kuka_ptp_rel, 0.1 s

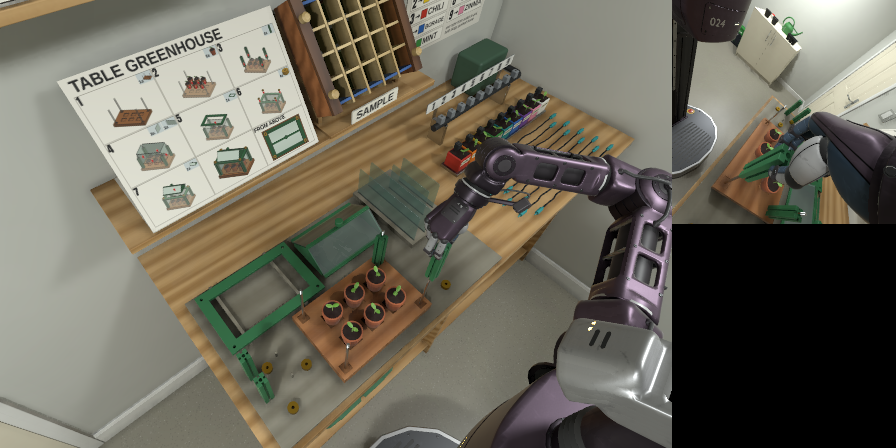R joints 121 73 -107 118 129 -71 -48, 370 -197 269, 1 -1 -100, 2 100 -1, 17, tips 12 24 104, 20 53 105, 5 54 105, -8 35 48, -18 34 44. Torso joints 697. Base. Camera 173 251 926, 46 -40 -80, -64 -77 2

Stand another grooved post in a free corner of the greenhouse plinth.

PTP_REL {A1 -1.62, A2 0.39, A3 -0.55, A4 0.65, A5 -1.26, A6 1.50, A7 -0.67}
GRIP(2.1)
